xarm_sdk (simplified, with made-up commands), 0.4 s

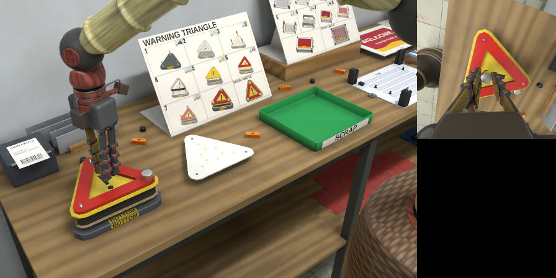R 614 420 129, -1 0 -100, 95 31 -1, 24. Base. Camera -140 688 709, 67 -50 -55, -60 -80 -1
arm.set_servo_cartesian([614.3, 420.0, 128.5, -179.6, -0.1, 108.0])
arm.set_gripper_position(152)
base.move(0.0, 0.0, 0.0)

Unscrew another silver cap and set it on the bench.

arm.set_servo_cartesian([628.1, 383.5, 128.8, -180.0, 0.6, 59.4])
arm.set_gripper_position(115)
base.move(0.1, 0.1, 0.0)
